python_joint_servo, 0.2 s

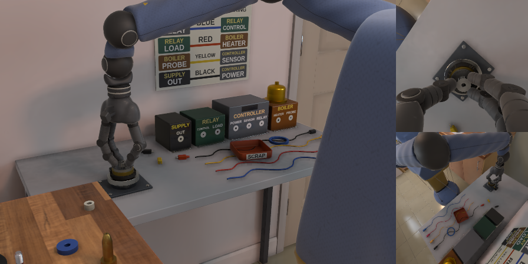R joints 112 -9 -109 84 -70 24 148, 698 294 845, 0 0 -100, 82 58 0, 18, tips 0 -21 177, 15 19 178, -15 21 178. Torso joints 515. Camera -313 679 1295, 80 -50 -33, -53 -85 0
arm.servo_j([1.956, -0.156, -1.902, 1.461, -1.219, 0.416, 2.582])
arm.gripper.move(0.018)
arm.move_thumb(0.000, -0.021, 0.177)
arm.move_index(0.015, 0.019, 0.178)
arm.move_middle(-0.015, 0.021, 0.178)
torso.move(0.515)

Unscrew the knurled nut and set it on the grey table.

arm.servo_j([1.958, -0.157, -1.905, 1.461, -1.215, 0.419, 2.556])
arm.gripper.move(0.006)
arm.move_thumb(0.000, -0.009, 0.172)
arm.move_index(0.015, 0.012, 0.175)
arm.move_middle(-0.015, 0.012, 0.175)
